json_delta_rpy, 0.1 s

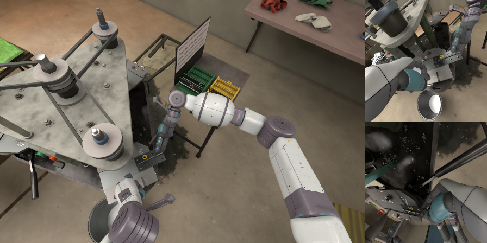R 687 -338 721, -26 96 6, 0 6 -100, 0, tips 22 48 152, 30 65 154, 6 65 154. L 631 -135 781, -13 4 -99, -95 29 13, 0, tips 45 -96 117, 40 -136 149, 7 -50 80. Base. Camera 512 -158 1461, 18 -44 -88, -85 -52 8

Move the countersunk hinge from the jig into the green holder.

{"right": {"position": {"x": -7.4, "y": -8.4, "z": 10.7}, "rotation": {"roll": -2.5, "pitch": -1.7, "yaw": -1.4}}}
